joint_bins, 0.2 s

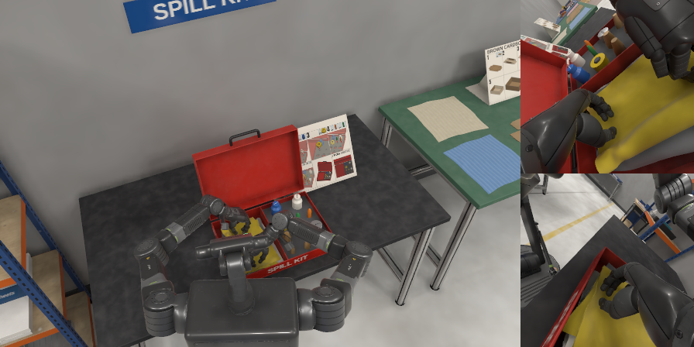R joints 58 28 -72 88 98 -68 -64, 399 -16 38, -3 8 -100, -37 93 9, 11, tips 16 35 124, 24 62 125, 6 60 125, -9 41 65, -21 39 59. L joints 64 24 -71 69 81 -59 -31, 552 58 38, -2 6 -100, -37 93 7, 18, tips 15 -30 124, 24 -63 126, 7 -63 125, -10 -40 66, -21 -39 60. Torso joints 329. Base. Camera -533 -98 1484, 70 3 -71, 0 -100 -5

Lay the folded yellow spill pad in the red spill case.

129 127 128 129 127 128 130 33 128 128 128 128 128 128 128 128 128 128 128 128 128 128 128 128 128 128 128 128 128 128 49 128 128 128 128 128 128 128 128 128 128 128 128 128 128 128 128 128 128 128
